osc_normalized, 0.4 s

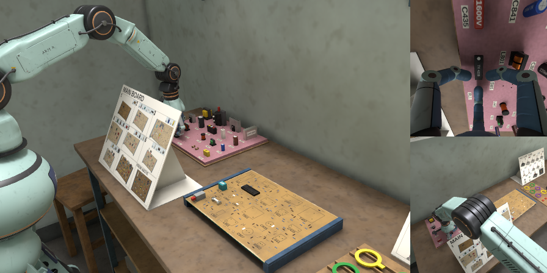R 593 173 31, 0 0 -100, 88 -48 0, 29, tips 0 -23 133, 20 11 133, -19 11 133. Base. Camera 8 -1124 626, 44 80 -40, 85 -52 -9

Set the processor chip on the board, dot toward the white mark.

[-0.003, -0.006, -0.080, 0.000, 0.000, 0.000, 0.59, 0.000, 0.000, 0.000, 0.000, 0.000, 0.000, 0.000, 0.000, 0.000, 0.000, 0.000, 0.000]
